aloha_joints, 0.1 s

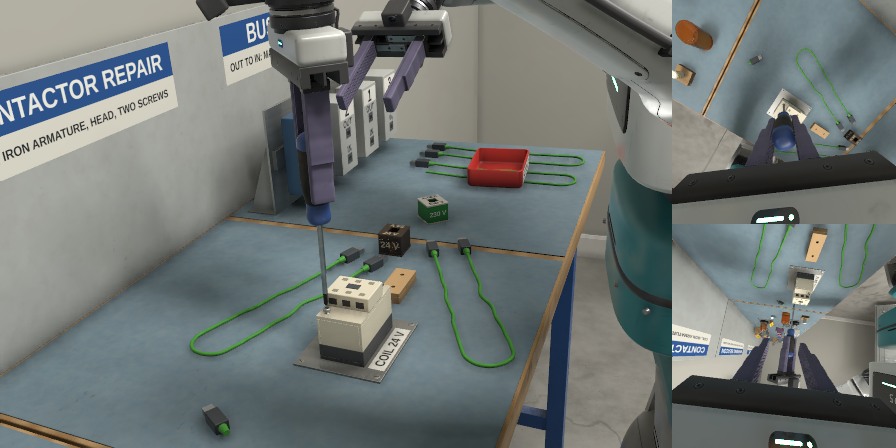R joints 103 77 -97 114 -33 50 120, 431 -145 260, 17 89 -43, -98 19 0, 55. L joints 126 19 -110 92 -57 83 97, 441 62 218, 0 0 -100, 53 -85 0, 29. Torso joints 386. Base. Camera 218 734 478, 27 -88 -40, -96 -26 -7
[2.194, 0.333, -1.920, 1.599, -0.988, 1.456, 1.688, 0.23, 1.795, 1.348, -1.692, 1.995, -0.576, 0.873, 2.088, 0.43, 0.386, 0.000, 0.000, 0.000]

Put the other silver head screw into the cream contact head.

[2.243, 0.314, -1.989, 1.602, -0.937, 1.409, 2.044, 0.00, 1.794, 1.348, -1.692, 1.996, -0.577, 0.872, 2.087, 0.43, 0.387, 0.000, 0.000, 0.000]
